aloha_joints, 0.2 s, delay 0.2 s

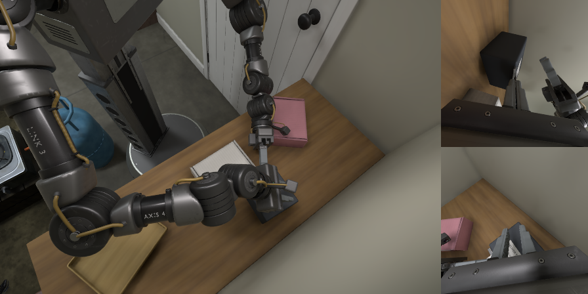R joints 41 39 -49 94 -41 -36 73, 647 -220 140, 64 32 -70, 44 -90 0, 22. L joints 43 6 -86 61 5 10 137, 567 -156 82, 40 -90 -20, 8 -19 98, 0. Torso joints 848. Base. Camera 528 -435 767, -15 39 -91, 91 40 2
[0.748, 0.096, -1.506, 1.059, 0.095, 0.174, 2.385, 0.00, 0.715, 0.675, -0.860, 1.643, -0.709, -0.626, 1.270, 0.20, 0.848, 0.000, 0.000, 0.000]

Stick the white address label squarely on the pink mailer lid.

[0.771, 0.264, -1.515, 1.352, 0.086, 0.042, 2.406, 0.00, 0.715, 0.675, -0.859, 1.641, -0.708, -0.625, 1.269, 0.20, 0.848, 0.000, 0.000, 0.000]
